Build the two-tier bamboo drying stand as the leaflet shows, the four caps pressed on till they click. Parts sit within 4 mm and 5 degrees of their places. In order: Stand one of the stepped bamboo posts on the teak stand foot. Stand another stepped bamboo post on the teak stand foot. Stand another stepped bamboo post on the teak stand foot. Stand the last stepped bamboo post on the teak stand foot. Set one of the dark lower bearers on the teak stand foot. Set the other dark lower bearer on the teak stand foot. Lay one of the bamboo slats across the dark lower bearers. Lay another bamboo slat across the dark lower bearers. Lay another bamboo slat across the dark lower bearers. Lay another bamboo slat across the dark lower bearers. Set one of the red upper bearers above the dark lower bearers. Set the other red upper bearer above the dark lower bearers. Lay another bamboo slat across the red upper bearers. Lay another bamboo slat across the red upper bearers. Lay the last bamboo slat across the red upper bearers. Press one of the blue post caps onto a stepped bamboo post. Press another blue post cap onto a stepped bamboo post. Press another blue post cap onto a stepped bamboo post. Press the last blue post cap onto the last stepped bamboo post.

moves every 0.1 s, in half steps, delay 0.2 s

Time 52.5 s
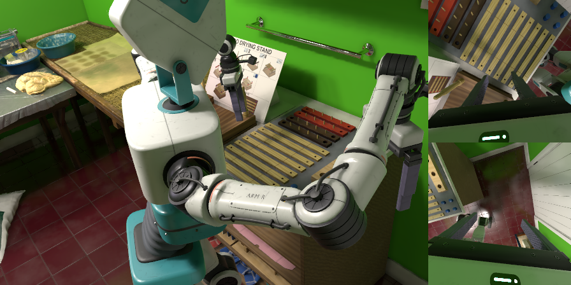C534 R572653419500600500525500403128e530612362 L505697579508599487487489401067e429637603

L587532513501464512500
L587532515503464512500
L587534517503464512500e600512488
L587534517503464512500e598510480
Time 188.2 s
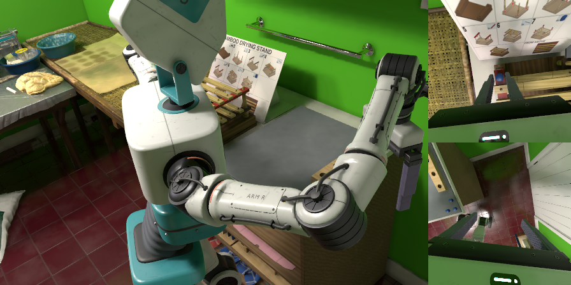C534 R572653419500600500524500403128e530612362 L461685667512599510565500424033e414633598

L506452484
L516460461
L524474436498502502500
L532488417
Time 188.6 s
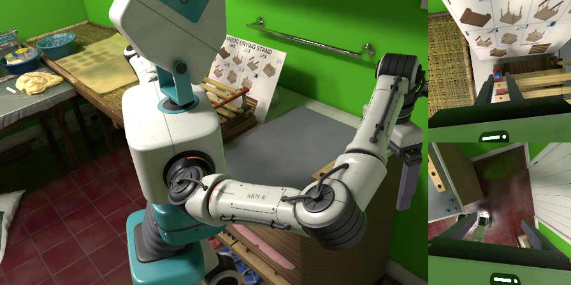C534 R572653419500600500525500403128e530612362 L463676663512599510565500424033e413633597

L538498405498502502505
L540504399496502502500
L540508397e481506490
L540510397496500502500
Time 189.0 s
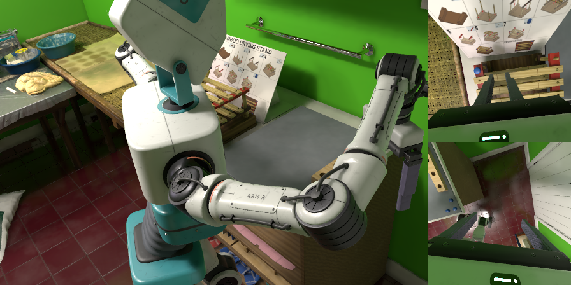C534 R572653419500600500525500403128e530612362 L470674643510599510564501423033e406631594

L538508399496502504500
L540510399
L542512398496502502500
L540512397
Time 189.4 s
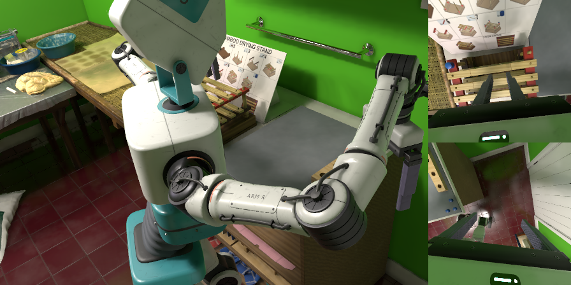C534 R572653419500600500524500403128e530612362 L479676621508599509564501423038e405632593

L540512397494502501500
L540512399
L540516399496502502500e548512523
L540522399496502502500
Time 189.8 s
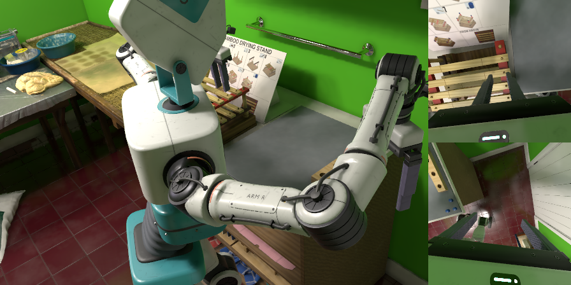C534 R572653419500600500525500403128e530612362 L488679599507599507563501422038e410632596

L538526401496502502500
L536532403496502502500
L536536405
L535538407496500502500
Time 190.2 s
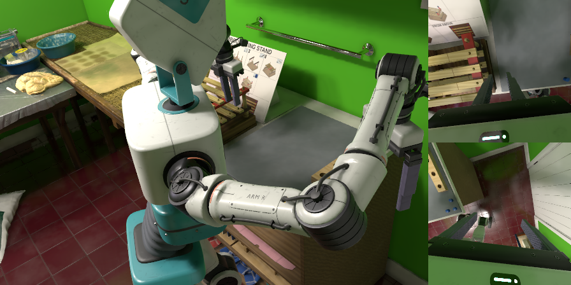C534 R572653419500600500525500403128e530612363 L496684578506600506562501422038e424635601

L535540407496500504500
L534540405
L533540407498502502500e609528495
L533540407e610526485
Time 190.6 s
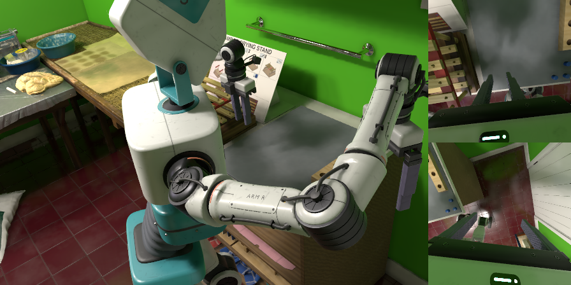C534 R572653419500600500525500403128e530612363 L503693557504600504562501422038e447641604

L535538407496502500500
L535540407496502502500
L535540409
L535540409498502502500
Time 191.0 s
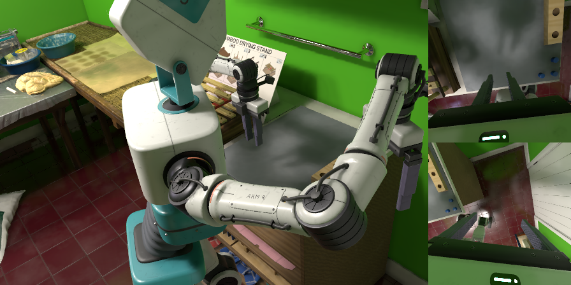C534 R572653419500600500525500403128e530612362 L511702536502600503561501421038e472648598

L533540407
L533540407496502500500
L533540409496502500500
L532536417e559522435
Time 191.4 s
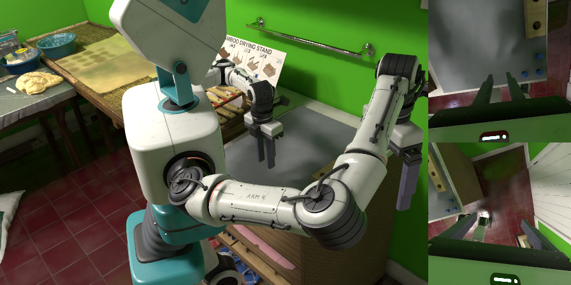C534 R572653419500600500525500403128e530612362 L518711516501600502560501420038e493656584

L529530427498500500500e548514442
L521522448
L511514469
L505506486498502500500
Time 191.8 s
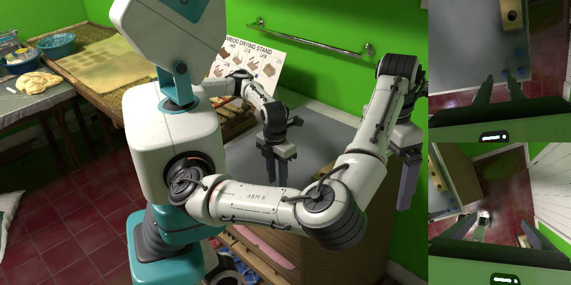C534 R572653419500600500525500403128e530612362 L524718500500600501560501420038e504660571

hold
L500500500498500500500
hold
hold
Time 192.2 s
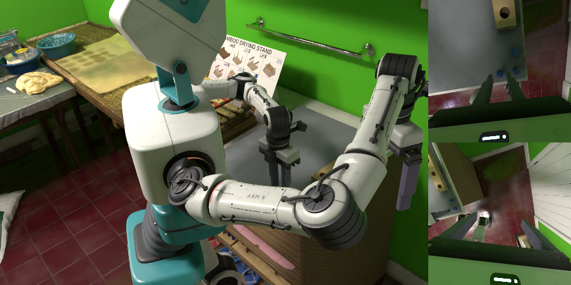C534 R572653419500600500525500403128e530612362 L525719498500600500559500419038e504661569

hold
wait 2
L502516500
L504530500
L502536500
